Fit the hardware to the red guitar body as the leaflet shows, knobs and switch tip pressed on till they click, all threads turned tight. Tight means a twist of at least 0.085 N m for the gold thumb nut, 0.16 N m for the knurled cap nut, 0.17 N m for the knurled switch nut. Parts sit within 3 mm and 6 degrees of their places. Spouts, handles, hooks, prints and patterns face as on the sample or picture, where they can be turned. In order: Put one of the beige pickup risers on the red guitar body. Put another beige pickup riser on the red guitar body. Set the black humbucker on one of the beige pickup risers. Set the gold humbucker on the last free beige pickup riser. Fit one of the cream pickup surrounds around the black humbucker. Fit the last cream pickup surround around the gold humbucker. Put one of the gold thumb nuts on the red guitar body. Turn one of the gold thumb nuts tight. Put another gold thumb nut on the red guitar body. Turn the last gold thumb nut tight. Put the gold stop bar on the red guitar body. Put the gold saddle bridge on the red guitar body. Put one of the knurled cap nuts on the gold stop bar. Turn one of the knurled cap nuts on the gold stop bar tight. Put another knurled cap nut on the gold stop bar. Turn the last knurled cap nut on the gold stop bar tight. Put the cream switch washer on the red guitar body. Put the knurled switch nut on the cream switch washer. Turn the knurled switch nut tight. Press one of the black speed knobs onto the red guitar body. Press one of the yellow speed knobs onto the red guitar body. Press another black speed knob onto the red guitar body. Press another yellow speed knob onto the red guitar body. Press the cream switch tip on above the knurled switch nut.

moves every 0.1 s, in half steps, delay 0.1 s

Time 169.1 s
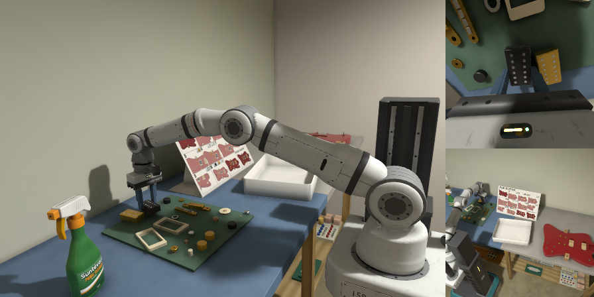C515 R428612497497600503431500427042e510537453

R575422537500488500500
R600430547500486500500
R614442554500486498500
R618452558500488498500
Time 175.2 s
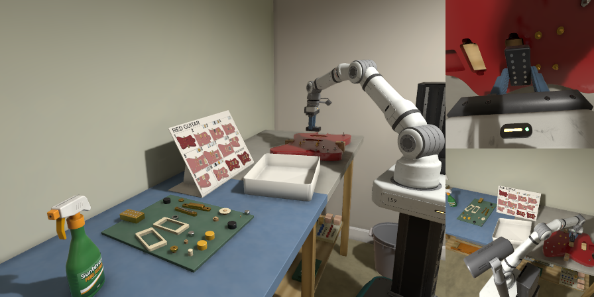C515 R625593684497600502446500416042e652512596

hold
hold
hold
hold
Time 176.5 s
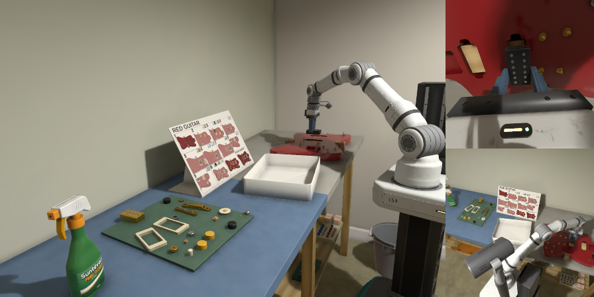C515 R625599685497600502448500415042e652515598

R500498500
hold
hold
hold
R500508498
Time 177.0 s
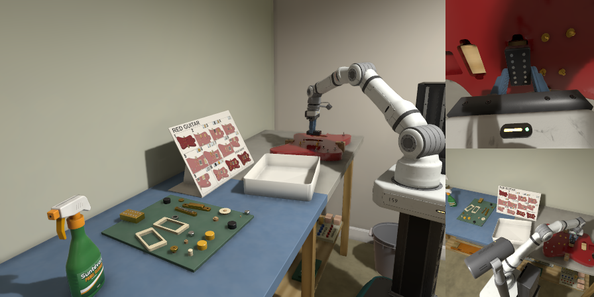C515 R626600685497600502448500415042e652515598

R500520500
R500532500
R500536500
R500532498
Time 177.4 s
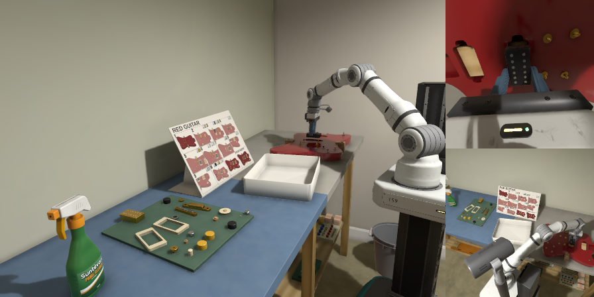C515 R626604685497600502448500415042e652516599

R500524498
R500512500
R500504500
hold
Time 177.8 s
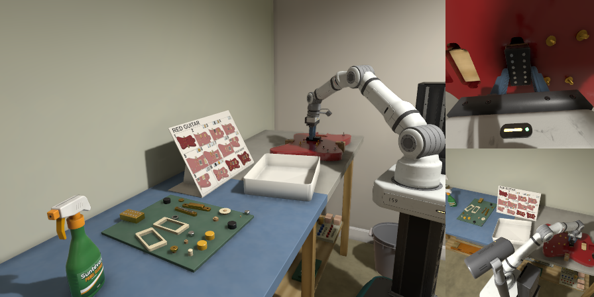C515 R626609685497600502448500415042e652518600

hold
R500504500
R500508500
R500508500
R500504500500500500510
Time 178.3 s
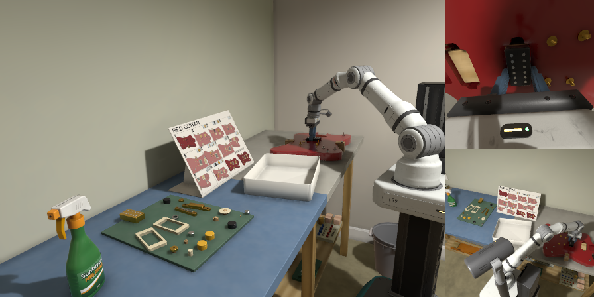C515 R626610685497600502448500415042e652519600

R500500498500500500506
hold
hold
hold
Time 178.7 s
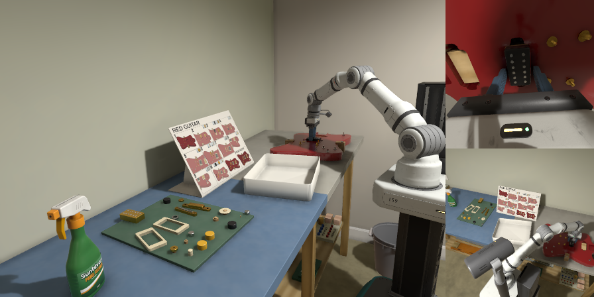C515 R626610685497600502448500415048e652519600

hold
R500500500
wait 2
R500480500
R498458498500502500500
R485434485500504500500
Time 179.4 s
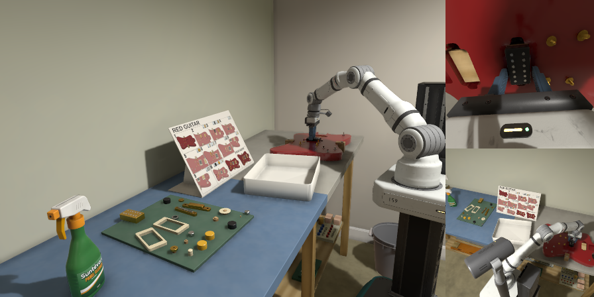C515 R626608685497600502448500415048e652518600

R468426468500506500500
R440434444500510498500
R418454424500512498503
R403476413500510500500
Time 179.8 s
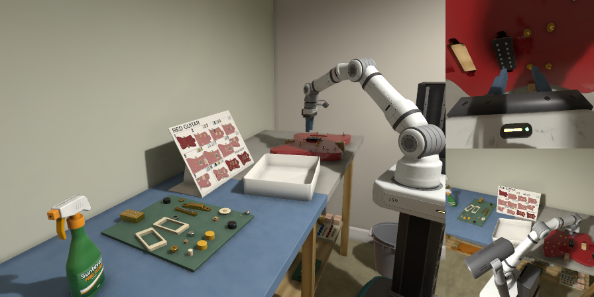C515 R617595677497600502443500418048e650511594

R401488411500510500500
R408500414500510500500
R416508420498510500500
R431510435498508502500
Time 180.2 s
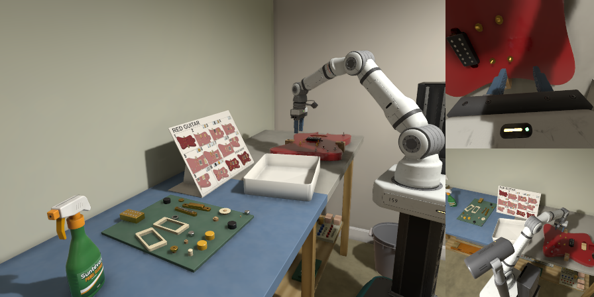C515 R598593660498600503437501422051e642503582

R451508453500506502500
R474504476
R489502491
R498500500498500500500
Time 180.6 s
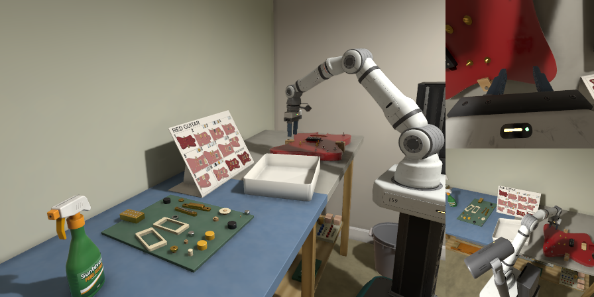C515 R589594652497600503435500424051e638501577

hold
hold
B501500500
B507500502
